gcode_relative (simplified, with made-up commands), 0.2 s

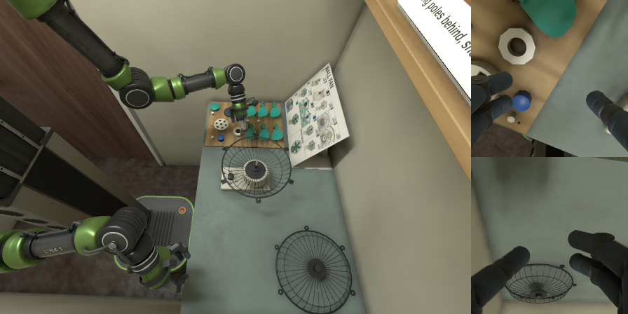R 374 -239 207, 34 7 -94, -21 98 -1, 34, tips 0 -26 146, 12 25 146, -12 25 147. L 522 332 132, -1 2 -100, 38 -93 -2, 65, tips 0 42 146, 12 -40 147, -12 -40 147. Base. Camera 521 -272 877, -1 51 -86, 100 3 0

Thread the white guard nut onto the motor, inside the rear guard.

T1 G91 G1 X0.0 Y0.0 Z0.0 A0.0 B0.0 C0.0 S34.1
T2 G91 G1 X-1.5 Y26.0 Z-27.4 A0.0 B0.1 C0.1 S65.3
